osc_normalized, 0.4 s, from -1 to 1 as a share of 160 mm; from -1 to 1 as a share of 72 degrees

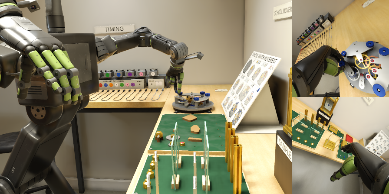R 349 -457 255, 0 0 -100, 100 0 0, 96, tips 15 -12 123, 21 106 124, 4 106 125, -13 107 122, -28 104 102. L 353 445 81, 0 -1 -100, 44 -90 1, 17, tips 15 -31 124, 24 -62 126, 7 -63 125, -10 -42 56, -22 -42 51. Base. Camera 684 -835 344, -36 91 -21, 93 35 -5

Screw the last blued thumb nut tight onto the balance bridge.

[0.002, -0.002, -0.001, 0.000, 0.000, 0.000, -1.00, 0.000, 0.000, 0.000, 0.000, 0.000, 0.000, 0.000, 0.000, 0.000, 0.000, 0.000, 0.000, 0.000, 0.000, 0.000, 0.000, -0.001, -0.011, 0.000, 0.000, 0.000, 0.95, 0.000, 0.006, 0.002, 0.000, 0.000, 0.000, 0.000, 0.000, 0.000, 0.000, 0.000, 0.000, 0.000, 0.000, 0.000, 0.000, 0.000, 0.000]
